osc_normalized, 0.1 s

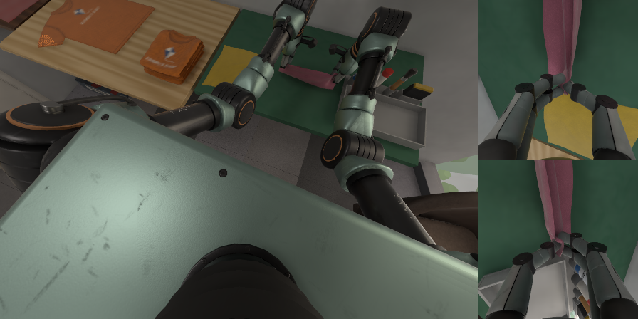R 713 -100 75, 34 5 -94, 94 1 34, 0, tips 0 -3 145, 12 8 147, -12 9 146. L 712 99 74, 34 -1 -94, -94 -1 -34, 0, tips 0 16 143, 12 3 143, -12 2 144. Base. Camera 102 22 564, 28 14 -95, 43 -90 0

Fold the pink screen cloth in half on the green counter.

[-0.062, 0.001, -0.053, 0.023, 0.035, 0.002, 1.00, 0.000, 0.000, 0.000, 0.000, 0.000, 0.000, 0.000, 0.000, 0.000, -0.061, -0.001, -0.055, -0.038, 0.032, -0.015, 1.00, 0.000, 0.000, 0.000, 0.000, 0.000, 0.000, 0.000, 0.000, 0.000, 0.000, 0.000, 0.000]
